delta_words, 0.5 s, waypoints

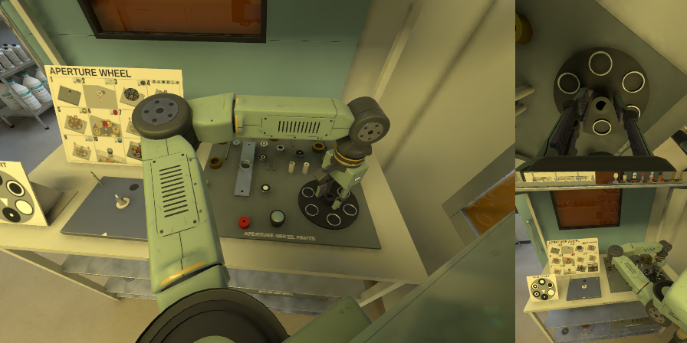R 201 472 338, -1 100 0, 48 0 -88, 41. Base. Camera 1310, 0 74 67, 100 0 0

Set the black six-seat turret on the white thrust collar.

R right 0 close 22 B500500500
